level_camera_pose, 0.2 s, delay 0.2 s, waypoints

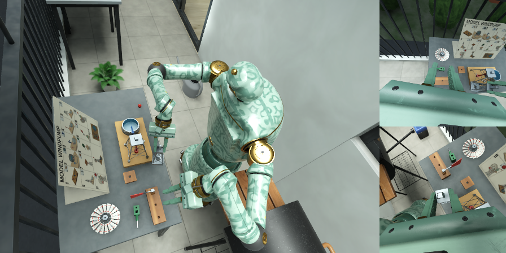R 46 907 441, 0 85 -53, -100 -1 -2, 29. L 77 771 197, -71 70 -9, -13 1 99, 27. Base. Camera 1144, 17 83 53, 98 -20 0
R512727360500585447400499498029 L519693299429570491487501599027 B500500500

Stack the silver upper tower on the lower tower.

R509712368478584451409500541019
